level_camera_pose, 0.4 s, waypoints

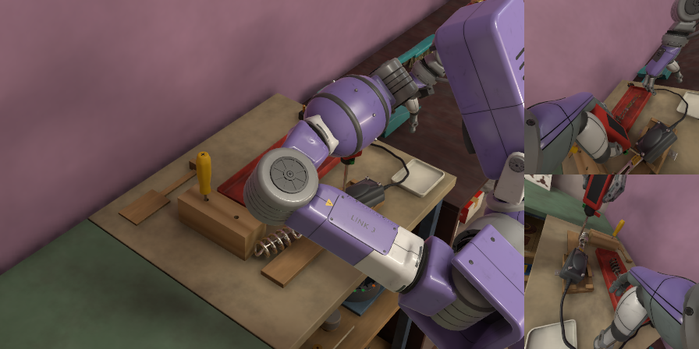R 321 943 1297, 0 100 0, -98 0 -18, 79, tips 15 -1 125, 24 91 125, 6 94 125, -10 40 65. L 196 818 1095, -2 100 3, 43 3 -90, 35, tips 15 -23 124, 22 -73 125, 4 -74 125, -13 -63 121. Base. Camera 1926, 1 64 77, 100 -2 0
R580736574500600500402500482079t500500500i500500500m500500500r500500500 L549705524498600503543503410035t500500500i500500500m500500500r500500500 B500500500

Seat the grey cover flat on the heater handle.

R573736565506600498400506507059t501519501i499491501m500490500r500501498 L533700508498600503543503410019t508445468i499537484m500521492r501494501
